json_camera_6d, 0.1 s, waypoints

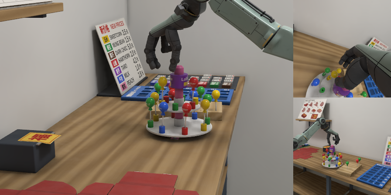R 51 -99 1468, -2 97 24, -75 -18 64, 46, tips 19 24 148, 31 88 150, 8 89 150, -13 50 74. Base. Camera 1324, -2 -97 -24
{"arm": {"position": [0.051, -0.099, 1.468], "rotation": [-0.662, 0.169, -0.731, -0.750, -0.176, 0.638], "gripper": 0.046, "thumb": [0.019, 0.024, 0.148], "index": [0.031, 0.088, 0.150], "middle": [0.008, 0.089, 0.150], "ring": [-0.013, 0.050, 0.074]}, "base": [0.000, 0.000, 0.000]}

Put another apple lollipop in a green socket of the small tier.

{"arm": {"position": [0.084, -0.138, 1.513], "rotation": [-0.662, 0.170, -0.730, -0.750, -0.169, 0.640], "gripper": 0.048, "thumb": [0.019, 0.022, 0.148], "index": [0.031, 0.089, 0.149], "middle": [0.008, 0.089, 0.150], "ring": [-0.013, 0.048, 0.079]}, "base": [0.000, 0.000, 0.000]}
